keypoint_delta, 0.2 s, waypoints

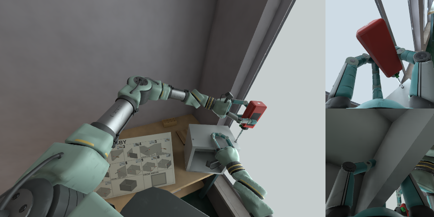R 269 450 372, -12 -1 99, 0 -100 -1, 7, tips 0 -17 144, 4 8 145, -5 8 143. L 367 293 344, 87 7 -49, -48 -7 -87, 29, tips 0 38 145, 5 -14 140, -4 -15 140. Base. Head 28 36. Camera 1506, 0 59 81, 100 0 0

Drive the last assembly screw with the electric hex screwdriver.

R501503501499547498499460499t500538470i460471445m538473452 L501507501498503499496502489t500453474i469529461m529529464 B500500500
